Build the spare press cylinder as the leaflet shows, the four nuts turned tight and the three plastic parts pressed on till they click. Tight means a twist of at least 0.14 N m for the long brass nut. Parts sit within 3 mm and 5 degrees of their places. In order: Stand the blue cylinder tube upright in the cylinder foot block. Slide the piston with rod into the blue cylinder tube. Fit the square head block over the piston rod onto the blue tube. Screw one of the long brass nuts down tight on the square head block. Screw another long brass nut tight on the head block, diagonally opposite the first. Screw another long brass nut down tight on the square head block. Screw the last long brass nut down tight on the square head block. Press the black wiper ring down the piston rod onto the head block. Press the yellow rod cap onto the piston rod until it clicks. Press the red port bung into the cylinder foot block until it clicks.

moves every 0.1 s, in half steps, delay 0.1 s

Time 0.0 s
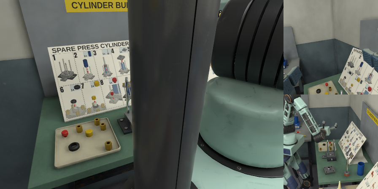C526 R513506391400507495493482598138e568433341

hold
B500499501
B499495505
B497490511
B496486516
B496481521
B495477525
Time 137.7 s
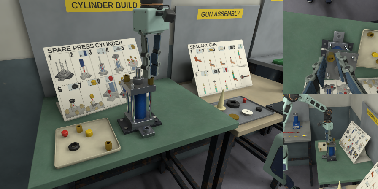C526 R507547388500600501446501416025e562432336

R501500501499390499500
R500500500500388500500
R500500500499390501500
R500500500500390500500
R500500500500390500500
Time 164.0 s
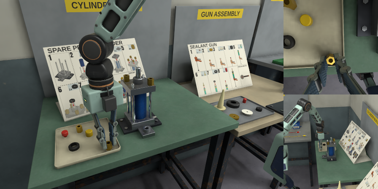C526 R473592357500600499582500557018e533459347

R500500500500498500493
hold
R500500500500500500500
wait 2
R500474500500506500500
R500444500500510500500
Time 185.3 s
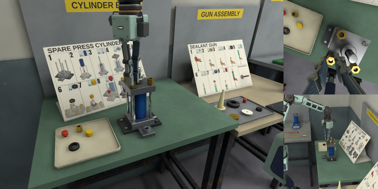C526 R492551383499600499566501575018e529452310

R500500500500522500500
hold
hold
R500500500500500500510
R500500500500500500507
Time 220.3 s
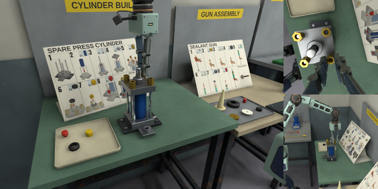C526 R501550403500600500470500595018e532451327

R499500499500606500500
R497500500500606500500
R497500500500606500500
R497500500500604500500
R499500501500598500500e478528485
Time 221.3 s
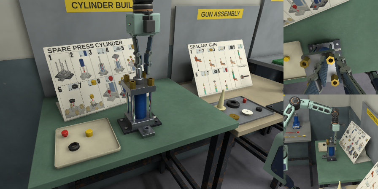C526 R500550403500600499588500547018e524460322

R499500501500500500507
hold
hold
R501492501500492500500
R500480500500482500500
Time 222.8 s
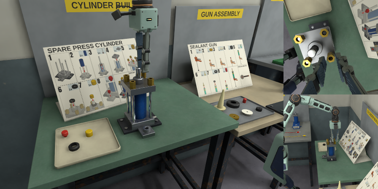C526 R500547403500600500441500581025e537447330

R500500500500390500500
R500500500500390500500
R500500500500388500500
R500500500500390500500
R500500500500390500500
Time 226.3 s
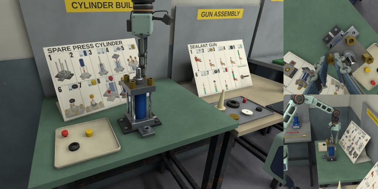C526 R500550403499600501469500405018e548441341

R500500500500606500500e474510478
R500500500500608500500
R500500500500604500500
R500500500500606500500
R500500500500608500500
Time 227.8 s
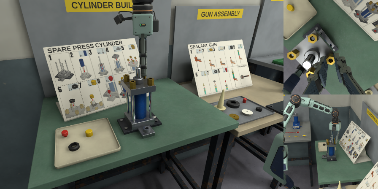C526 R500550403500600499519501598018e529454325

R500500500501606499500e475528482
R500500500500606500500
R500500500500598500500
R500500500500562500500
R500500500500522500500
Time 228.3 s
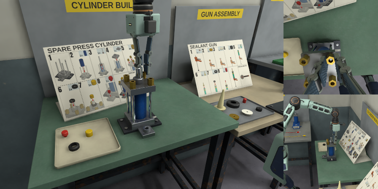C526 R500550403500600499587501549018e524460322

hold
hold
R500500500500500500510
R500500500500500500507
hold
hold
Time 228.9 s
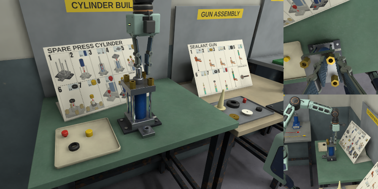C526 R500550403500600499588501547025e524460322

R500498500500498500500
R500486500500488500500
R500476500500470500500e507490499
R500482500500438500500
R500494500501406499500
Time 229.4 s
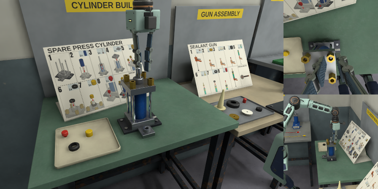C526 R500547403500600499573501569025e526458322

R501500501500394500500
R500500500500392500500
R500500500500392500500e521478513
R500500500500388500500
R500500500500390500500
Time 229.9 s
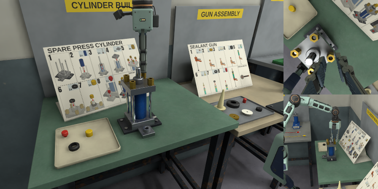C526 R500547403500600500478500598025e532451326

R501500501500392500500
R500500500500390500500
R500500500500390500500e522482515
R500500500500390500500
R500500500500392500500
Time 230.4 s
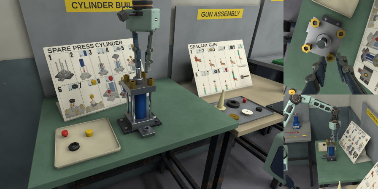C526 R500547403500600501405500530025e539445331

R500498500500392500500
R500498500500390500500
R500500500500392500500e519490518
R500502500500388500500
R499500499500390500500
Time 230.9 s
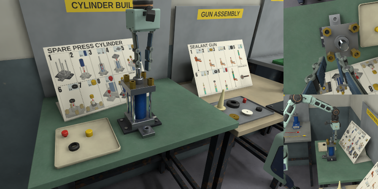C526 R500547403500600501426500432025e546441337

R500498500500392500500
R500500500500392500500
R500500500500390500500
R500500500500390500500e515498516
R500500500500390500500
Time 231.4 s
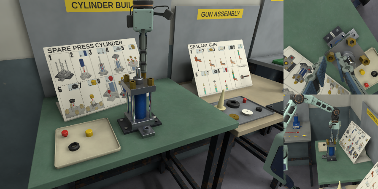C526 R500547403499600500522500402025e552440342

R499500499500392500500
R500502500500396500500
R500514500500424500500
R500524500500456500500
R500518500500482500500
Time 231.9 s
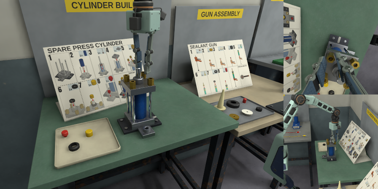C526 R500550403499600500584500446025e555440347

hold
hold
R500500500500500500488
hold
hold
hold
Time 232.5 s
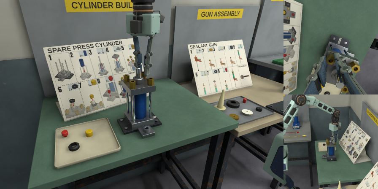C526 R500551403499600500586500448019e555440347

hold
R500500500500500500493
R500500500500508500500
R500500500500546500504
R500500500500584500500e481502480
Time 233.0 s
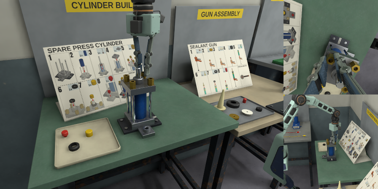C526 R500551403499600500581500442018e554440347

R500500500500600500500
R500500500500604500500
R500500500500606500500
R500500500500606500500
R500500500500606500500
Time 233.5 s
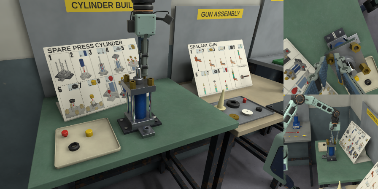C526 R500551403499600500499500400018e549441341

R500500500500606500500e475508477
R500500500500606500500
R500500500500606500500
R500500500500604500500
R500500500500606500500
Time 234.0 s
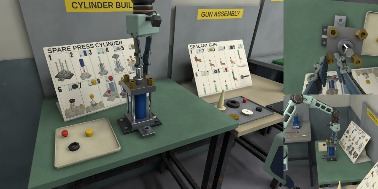C526 R500551403500600501415500448018e543443336

R500500500500604500500e474516478
R500500500500606500500
R500500500500606500500
R500500500500604500500
R500500500500604500500e472520479
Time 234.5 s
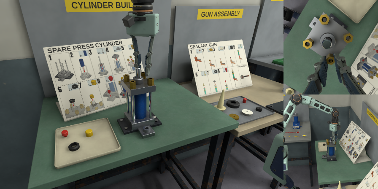C526 R500551403500600500410500544018e536448331

R500500500500608500500
R500500500500604500500
R500500500500604500500
R500500500500606500500
R500500500500606500500e472530482
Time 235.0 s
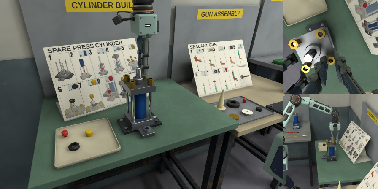C526 R500551403500600500489500599018e530453326

R500500500500608500500
R500500500500606497500
R500500500499606499500
R500500500500598500500
R500500500500560500500
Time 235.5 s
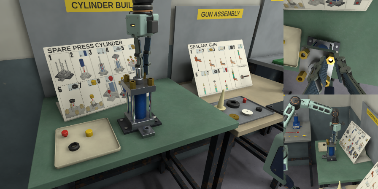C526 R500551403500600499578501562018e524460322

R500500500500522500500
hold
hold
R500500500500498500510
R500500500501498499507
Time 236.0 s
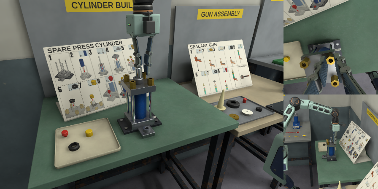C526 R500551403500600499588501547018e523461322

hold
R499500499500500500500
R500498500
R500486500500488500500e501496499
R500476500500472500500e506490500
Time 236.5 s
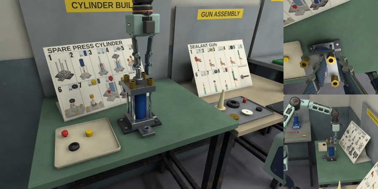C526 R500550403500600500587500549025e523461321

R500482500500440500500e514480506
R501494501500410500500e519474512
R500500500500400500500
R500500500500396500500
R500500500500396500500
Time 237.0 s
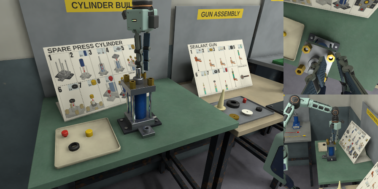C526 R500547403500600500533500594025e529454324

R500500500500396500500e522480515
R500500500500396500500
R500500500500394500500
R503500500499398499500
R500500500500398500500e521482516
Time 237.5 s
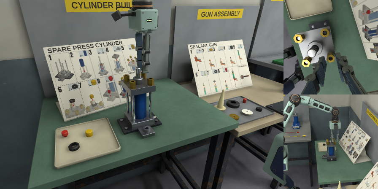C526 R500547403501600501439500579025e535448329

R499498499500394500500
R500500500500394500500
R501500501500396500500
R500500500500398500500
R499500499500396500500e518490516
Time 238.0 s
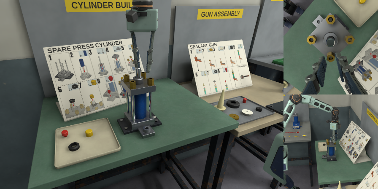C526 R500547403500600501400500492025e542443334

R499498501500396500500
R500500500499398499500
R500500500499396499500
R500500500500396500500
R500502500500402500500
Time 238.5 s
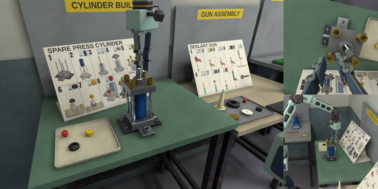C526 R500547403500600500453500412025e548441339

R500514500500430500500
R500522500500458500500e497504508
R500518500500482500500e494504503
Re497502500
hold
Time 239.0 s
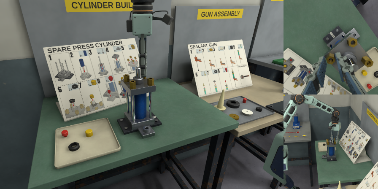C526 R500551403500600501498501400025e548441341

R501500499
R501500499500500500484
hold
hold
R500500500
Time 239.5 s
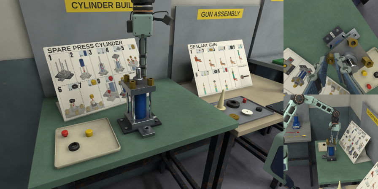C526 R500551403500600501498501400019e549441341

hold
hold
R500500500500508500500
R500500500500542500500
R500500500500580500500
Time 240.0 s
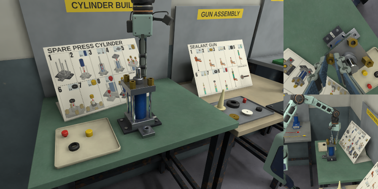C526 R500551403500600501491501400018e548441340

R500500500500598500500
R500500500500598500500
R500500500500600500500e477510478
R500500500500600500500
R500500500500600500500
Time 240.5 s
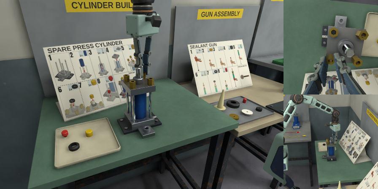C526 R500551403500600501416500446018e542444336

R500500500500598500500
R500500500500598500500e477516478
R500500500501600501500
R500500500500598500500
R500500500500598500500
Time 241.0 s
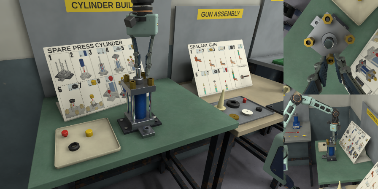C526 R500551403500600500407500537018e536448331

R500500500500600500500e474520478
R500500500500600500500
R500500500501600499500
R500500500501600499500
R500500500501600499500
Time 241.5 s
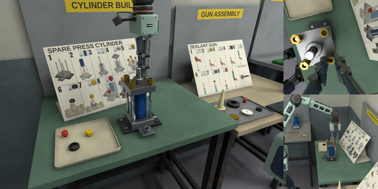C526 R500551403500600500475500597018e530453326

R500500500501596499500
R499500501500576500500e479522487
R499500501500556500500
R499500501500542500500
R499500501500536500500
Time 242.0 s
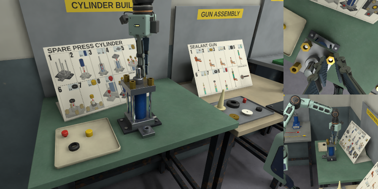C526 R500551403500600499546500589018e525458323

R499500501500528500500
R499500501500522500500
R500500500500514500500
hold
hold
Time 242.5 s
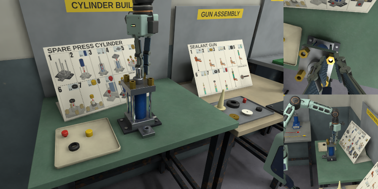C526 R500551403500600499561500579018e525459323

R500500500500504500510
R500500500500504500507
hold
hold
R500498500
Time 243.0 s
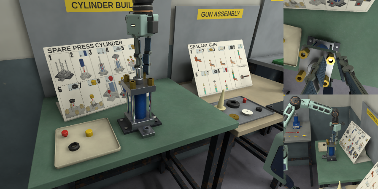C526 R500551403500600499563500578025e525459323

R500490500
R500480500
R500474500
R500474500
R500484500
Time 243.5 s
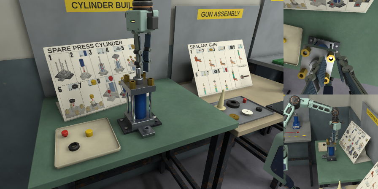C526 R500546403500600500563500578025e526457322

hold
hold
R483498508500490500500
R464496514500480500500
R453494514500474500500
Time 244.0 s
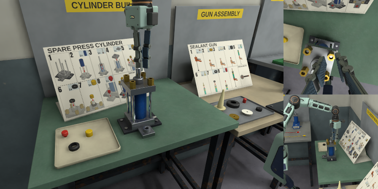C526 R498545405500600500559500581025e526458325

R450492503500468500500
R458490479500464500500
R466494458500464500500e499494470
R476508457501466501500e500494467
R488528470501470501500e496500479
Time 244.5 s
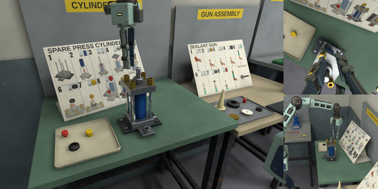C526 R487543400501600500531500595025e525459322

R496538487500482500500e495506491
R499538496500492500500
R499524499
hold
hold
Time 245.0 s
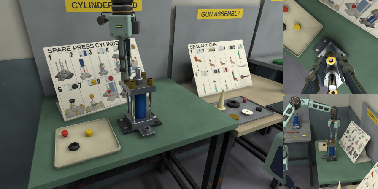C526 R486551397500600500519500598025e524460321

R500500500500500500484
hold
hold
hold
hold
hold
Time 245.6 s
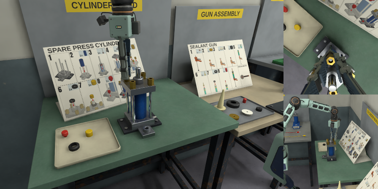C526 R486551397500600500519500598018e524460321

hold
hold
R500498500500506500500
R500498500500512500500
hold
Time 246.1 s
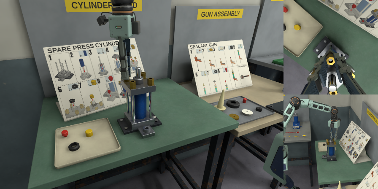C526 R485551397501600500521500598018e524460321

hold
hold
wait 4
R500496500500504500510
R500496500500504500507
hold
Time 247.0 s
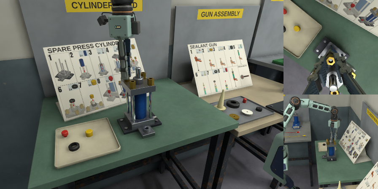C526 R485551397500600500523500597021e524460321

hold
R501496499
R501486499
R500478500
R500474500
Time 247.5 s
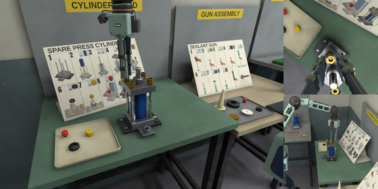C526 R486548397500600500524500597025e524459321

R500478500
hold
hold
hold
hold
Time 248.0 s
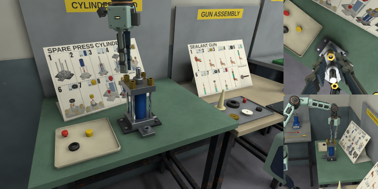C526 R486545397501600500524500597025e525458321

hold
R500502500
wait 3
R492486491501498507500
R481474477501496516504
R465492454504496521500
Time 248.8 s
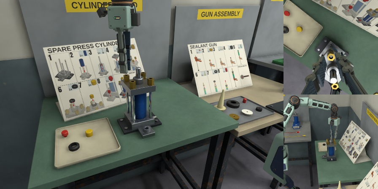C526 R484543396497600501523500597025e527455319

R447522432504496524506e516476444
R439536423504496524500e514484442
R437534422505494526503e517482448
R439532423505494526500
R437536422505494526500
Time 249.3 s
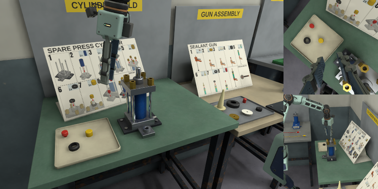C526 R469549377474596504518501598035e532449305

R440542425505494526503
R446550430503494527506
R456568445503494530500e498502507
R470586465503494530500e486510535
R486594483503496527500e473524547
